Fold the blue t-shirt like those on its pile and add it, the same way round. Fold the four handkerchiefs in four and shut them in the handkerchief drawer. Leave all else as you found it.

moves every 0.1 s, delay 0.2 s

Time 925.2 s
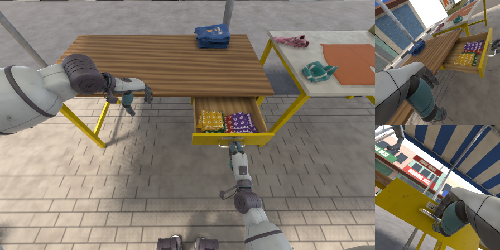C556 R561671335499548588499412548014t521544653i530579654m506578655e585639168 L453620360499600500441500419070t521487653i530397654m506397655e346564269 E500556

Rt500504500
Rt500504500
Rt501505498i500496499m500497499
Rt502515494i500490497m500494497
Rt503523490i500485495m500491496
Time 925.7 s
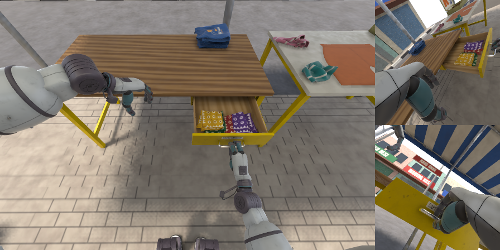C556 R561671335499548588499412548010t521548654i530579654m506578655e585639168 L453620360499600500441500419070t521487653i530397654m506397655e346564269 E500556

Rt503524489i499486495m500491496
hold
hold
Rt503523491
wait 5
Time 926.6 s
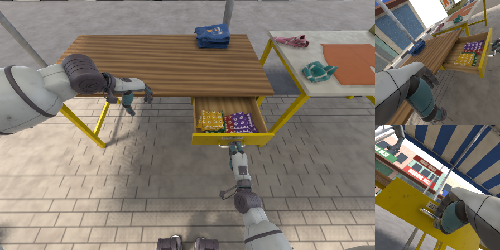C556 R561671336499548588499412548005t521550652i529576653m506576654e585639168 L453620360499600500441500419070t521487653i530397654m506397655e346564268 E500556

R501499500
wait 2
R501499501
R501499503
R501499506
R501499509
R501499512
R501499515
